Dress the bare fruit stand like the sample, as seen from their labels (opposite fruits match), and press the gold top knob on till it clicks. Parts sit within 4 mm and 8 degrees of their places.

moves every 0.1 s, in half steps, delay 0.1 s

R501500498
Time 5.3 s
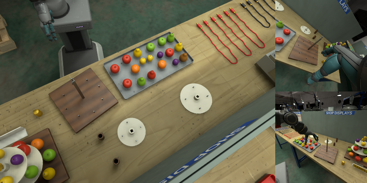C567 R417653380500600500523500403081t513490603i518589604m503590605e381602478

R526510505500490500500t500506501i500494501m500494500
R566526516500476500500t500510501i500490501m500489500
R605544527500464500500t500511503i500493502m500495501
R628552533500456500500t500502500i500499500m500499500
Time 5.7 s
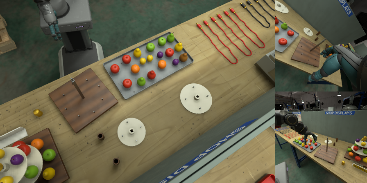C567 R423655381500600500531500405072t513497605i518581606m503582605e381602477

R637556538500452500500t500501500i500499500m500501500
R641556539501450498500t500511500i500492500m500495499
R643558540501448498500t500499499i500500499m500498499
R643558538501448498500t500501500i500499500m500499500
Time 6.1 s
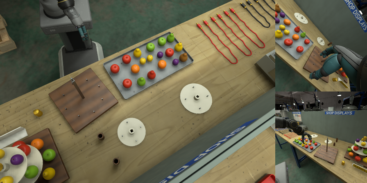C567 R446664388499600500555500417062t513504606i518577606m503580605e383601471

R643558538501450498500t501513499i500491500m500494500
R643556538501450498500t500498500i500501500m500499501
R643556540501450498500t500496499i500503499
R643556540501448498500m500502500
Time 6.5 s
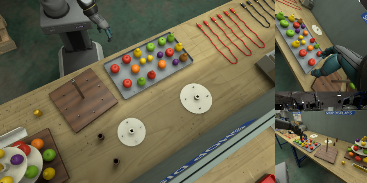C567 R470674394499600500577501436057t513506605i518575606m503577606e391600459

R643558540501450498500
R643556538501450498500
R643556538501450498500t500499500
R643556538499450498500
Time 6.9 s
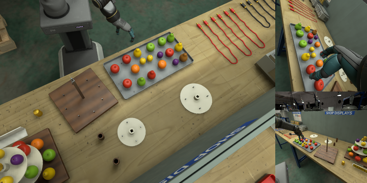C567 R494684401499600500592501461066t513500604i518579605m503579605e405604446

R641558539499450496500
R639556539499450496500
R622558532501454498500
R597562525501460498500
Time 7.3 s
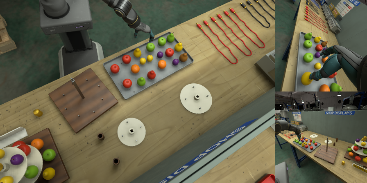C567 R518693408499600500599501490066t513500604i518579605m503579605e421616435

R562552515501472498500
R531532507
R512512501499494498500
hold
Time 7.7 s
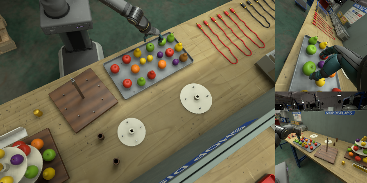C567 R528701411499600500600501505066t513500604i518579605m503579605e431629429

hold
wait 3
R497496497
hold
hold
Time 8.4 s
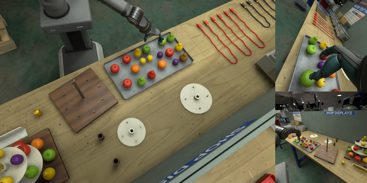C567 R529701411500600500600500505066t513500604i518579605m503579605e431630429

hold
R496498499500502500500
R485498494500518500500
R471500486502536501500
R462500481502552501500
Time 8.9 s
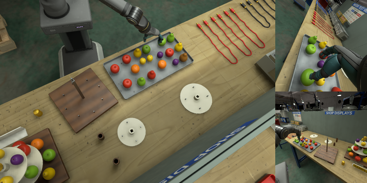C567 R527701410500600500600500500066t513500604i518579605m503579605e431629430

R458500478500554500500
R469498483500540500500
hold
R493496494500508500500
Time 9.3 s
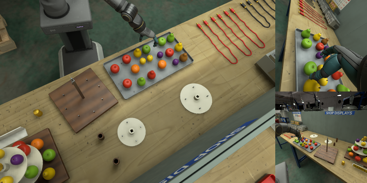C567 R522701407500600500596500473066t513500604i518579605m503579605e429622436

hold
R498498499
hold
R498512499
R498534499
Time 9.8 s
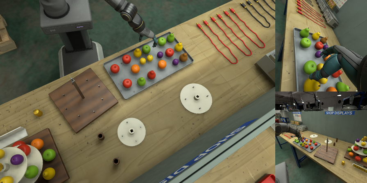C567 R521701407500600500596500471066t513500604i518579605m503579605e429621438

R498554499
R498564499
R498556499
R498542499
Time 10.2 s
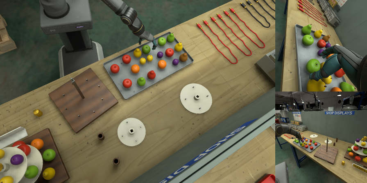C567 R521709407500600500596501472066t513500604i518579605m503579605e431624436

R498526499
R498512499
hold
hold
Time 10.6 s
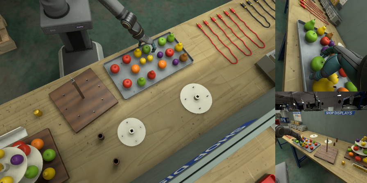C567 R521714407500600500596500472066t513500604i518579605m503579605e433626435

hold
R498500499t500503500i500496500m500497500
Rt500509500i500490500m500492500
Rt500512500i500487500m500488500
Rt500512500i500487500m500488500
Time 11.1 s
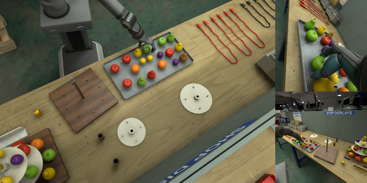C567 R521715407500600500596500472056t513505605i518572605m503574605e433626435

Rt500511500i500488500m500488500
R498494499t500499500i500499500m500494500
R498464499t500505500i500499500m500500499
R495428496t501511499i500497499m500500499
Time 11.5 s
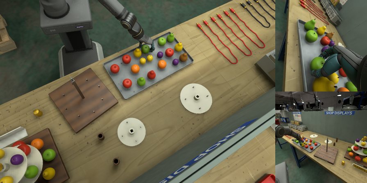C567 R521714407500600500596500472044t513508605i518565605m503565606e433626435

R475394485500506500500t501515498i500494499m500499499
R450384472500510500500m500497499
R414402451500514500500t500513498i499491499m500494499
R389430436500516500500
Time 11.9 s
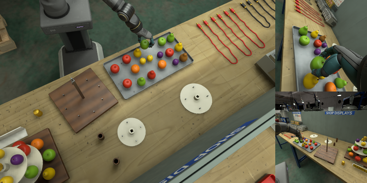C567 R517698404500600500595500468042t513512604i518566605m503567605e427619437

R370464424500518500500
R362486420500518500500
R358502419499518502500
R358508419499516502500
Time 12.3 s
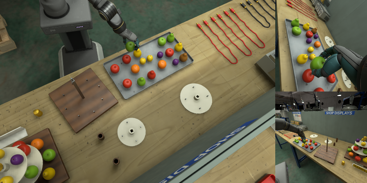C567 R496692392501600500591499459042t513511604i518565605m503566605e413610438

R358510419501516502500
R359510417502516501500
R358510419502518501500
R358510419500518500500
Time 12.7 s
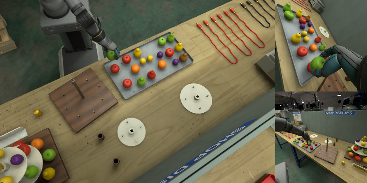C567 R472694378500600500587500450042t513511604i517565605m503566605e401607436

R360512420499518502500
R361512418500518500500e458502486
R363512416500516500500
R367512411500516500500
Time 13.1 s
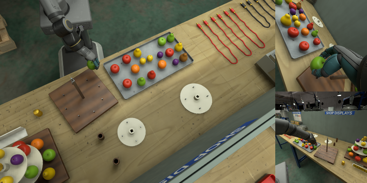C567 R449696365500600500581500442042t513511604i517565605m503566605e392606434

R374512401499516502500
R386512387499518502500
R409512373500518500500
R433512361500518500500
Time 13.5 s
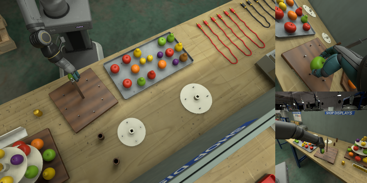C567 R428697348500600500575500434042t513511604i517565605m503566605e386610428

R460514352500518500500
R483516352499516502500
R496526372498514501500
R503532401498512501500
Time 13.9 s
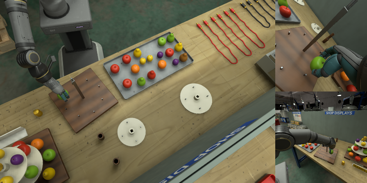C567 R421700323500600501568501427042t513511604i517565605m503566605e386622413

R504528441
R504514472498506499500
hold
hold
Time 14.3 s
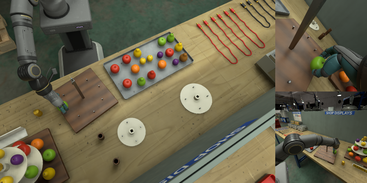C567 R422704313500600501565501424042t513511604i517565605m503566605e390634405

R502498501498500499500
hold
hold
hold
hold
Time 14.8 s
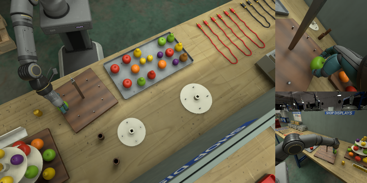C567 R422704313500600500565500424042t513511604i517565605m503566605e390633405

hold
R500500500
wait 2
R502504501502500499500
R504510499
R504516499
R502520501
R500522500
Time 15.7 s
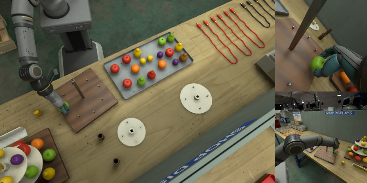C567 R423706313500600501565500424042t513511604i517565605m503566605e390635404

R498520501
R498518499
R498512499
R500508500
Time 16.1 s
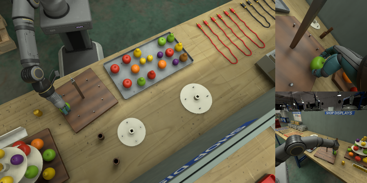C567 R423709313501600501565500424042t513511604i517565605m503566605e390636404

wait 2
Rt500510499i500494499m501496499
R500500500t500503500i500498500m500499500
Rt500499500i500501500m500501500
Rt500499500i500502500m500501500
Rt500499500i500502500m500502500
R498496499t500498500i500502500m500503500
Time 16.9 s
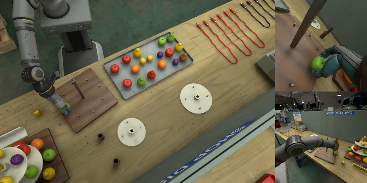C567 R423710313501600501565500424046t512509604i518567605m503568605e390636403

R497468503t500495500i500506500m500506500
R494438513500498500500t500492500i500510500m500509500
R485426554500490500500t500494500
R475434599500478500500
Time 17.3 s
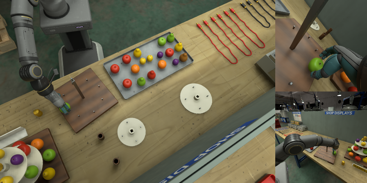C567 R422704314501600501565500424059t512503604i518574605m503575605e390634405

R468448636500470500500
R470458654500466500500
R489468659502464501500
R512474657502462501500
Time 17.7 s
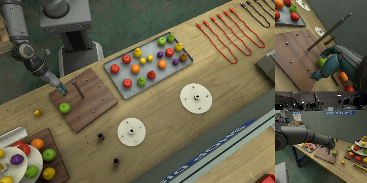C567 R417695336501600500576499435063t512501604i518577605m503577605e382617418

R549482646502462501500
R581490633502464501500
R612498612502464501500
R629504596502464501500
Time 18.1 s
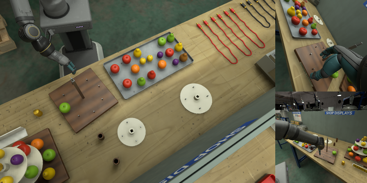C567 R426692360500600500588500453063t512501604i518577605m503577605e382607433

R640506580502462499500
R644508573502464499500
R647508568502464499500
R648508566500464500500
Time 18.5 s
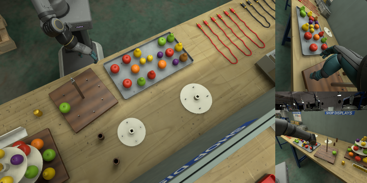C567 R449694374500600500596500473063t512501604i518577605m503577605e387606435

R648508566500464500500
R648508566501464498500
R648508566501464498500
R648510566499464498500
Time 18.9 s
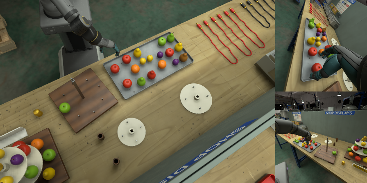C567 R474695385499600501600501494063t512501604i518577605m503578605e395609429

R646510565499466498500
R641512562499466498500
R620520554501470498500
R595530541499474498500
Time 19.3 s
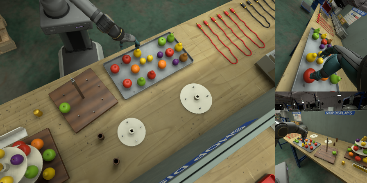C567 R499697396500600500599500514063t512501604i518577605m503578605e409617423

R556526524
R524516511
R506504502500498500500
hold
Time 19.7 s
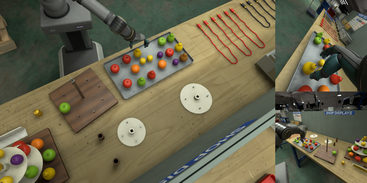C567 R509701400500600500597500523063t512501604i518577605m503578605e418624421

R498498499
hold
R496514499
R499544498
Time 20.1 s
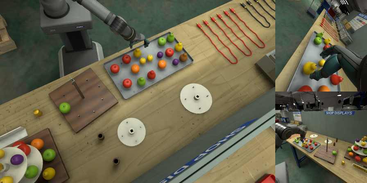C567 R509701401500600500597500523063t512501604i518577605m503578605e418624421

R499566498501500498500
R499572498
R496560499
R498544499
